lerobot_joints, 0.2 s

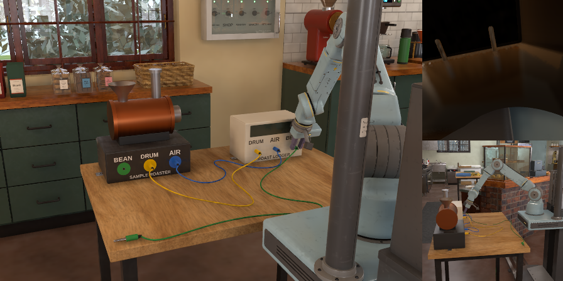R joints 28 50 14 97 -14 11 -13, 657 -176 852, 43 0 -90, 0 -100 0, 23. Torso joints 529. Camera -625 671 1344, 88 -36 -30, -38 -93 0
{"j1.pos": 28.5, "j2.pos": 50.3, "j3.pos": 14.4, "j4.pos": 97.3, "j5.pos": -13.9, "j6.pos": 10.7, "j7.pos": -13.3, "grip.pos": 31, "t1.pos": 528.5}

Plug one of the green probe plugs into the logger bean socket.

{"j1.pos": 28.1, "j2.pos": 47.7, "j3.pos": 14.2, "j4.pos": 100.3, "j5.pos": -13.4, "j6.pos": 10.0, "j7.pos": -12.6, "grip.pos": 31, "t1.pos": 528.6}
